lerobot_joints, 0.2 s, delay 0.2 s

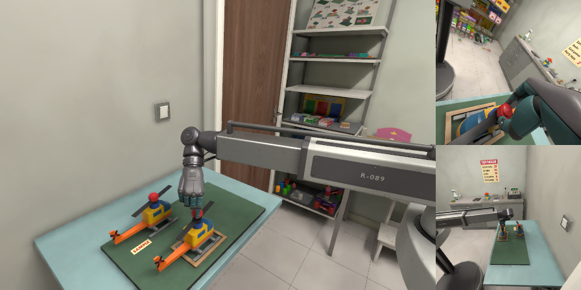R joints -2 89 219 36 -106 -114, 675 125 157, -1 5 -100, -52 85 5, 7, tips 16 29 121, 17 69 123, 7 33 70, -8 29 64, -17 31 56. Torso joints 710. Base. Camera 351 610 613, 43 -82 -37, -88 -47 2
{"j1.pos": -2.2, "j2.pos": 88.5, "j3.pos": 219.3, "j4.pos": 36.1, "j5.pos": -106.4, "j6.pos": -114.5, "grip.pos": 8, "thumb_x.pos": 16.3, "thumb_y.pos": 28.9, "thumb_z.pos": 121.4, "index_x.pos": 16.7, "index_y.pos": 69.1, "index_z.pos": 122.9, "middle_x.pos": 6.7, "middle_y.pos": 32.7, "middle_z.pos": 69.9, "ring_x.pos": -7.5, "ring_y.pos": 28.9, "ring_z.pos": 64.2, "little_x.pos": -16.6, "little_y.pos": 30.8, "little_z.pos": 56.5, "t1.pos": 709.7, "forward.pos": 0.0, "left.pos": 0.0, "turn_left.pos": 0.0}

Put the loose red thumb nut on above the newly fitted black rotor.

{"j1.pos": -0.3, "j2.pos": 88.3, "j3.pos": 150.2, "j4.pos": 39.4, "j5.pos": -85.2, "j6.pos": -85.1, "grip.pos": 0, "thumb_x.pos": 18.3, "thumb_y.pos": 46.4, "thumb_z.pos": 115.2, "index_x.pos": 18.4, "index_y.pos": 51.2, "index_z.pos": 118.8, "middle_x.pos": 6.7, "middle_y.pos": 32.9, "middle_z.pos": 69.7, "ring_x.pos": -7.8, "ring_y.pos": 29.2, "ring_z.pos": 62.6, "little_x.pos": -16.2, "little_y.pos": 30.8, "little_z.pos": 58.0, "t1.pos": 709.7, "forward.pos": 0.1, "left.pos": 0.0, "turn_left.pos": 0.0}
